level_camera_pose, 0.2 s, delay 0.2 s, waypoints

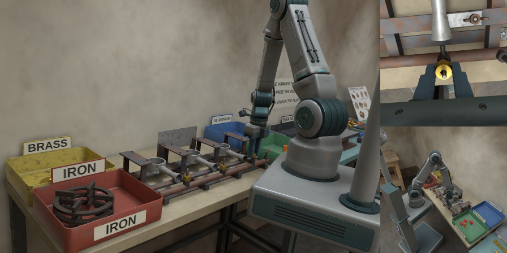R 293 415 1214, 0 100 1, 73 -1 68, 23. Base. Camera 470, 2 26 97, 100 -9 0
R573604553500600501573499568023 B500500500

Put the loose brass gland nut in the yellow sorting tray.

R568590552499600501579500561000 B500500499
